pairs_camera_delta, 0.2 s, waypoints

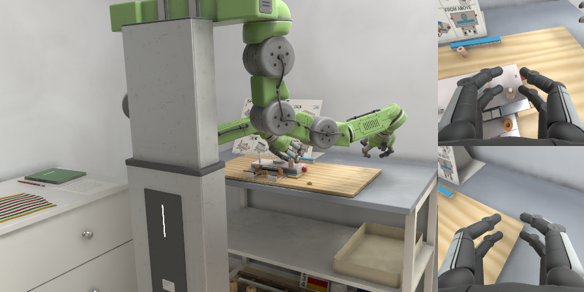R 603 20 1633, 10 46 88, 99 -2 -10, 31, tips 18 -24 147, 18 23 147, -18 23 146, -18 -23 147. L 294 40 1669, 61 50 61, 63 15 -76, 28, tips 19 22 146, 18 -22 147, -18 -22 147, -18 22 147. Base. Camera 485, -5 -98 -21

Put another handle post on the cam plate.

R: position x=+0 y=+0 z=+0 grip=-1 thumb thumb_x=+0 thumb_y=+0 thumb_z=+0 index index_x=+0 index_y=+0 index_z=+0 middle middle_x=+0 middle_y=+0 middle_z=+0 ring ring_x=+0 ring_y=+0 ring_z=+0 | L: position x=+19 y=-19 z=+14 rotation rx=+0.3 ry=+1.5 rz=+0.3 grip=+4 thumb thumb_x=+0 thumb_y=+2 thumb_z=+0 index index_x=+0 index_y=-2 index_z=+0 middle middle_x=+0 middle_y=-1 middle_z=+0 ring ring_x=+0 ring_y=+2 ring_z=+0 | base forward=+0 left=+0 turn_left=+0.0
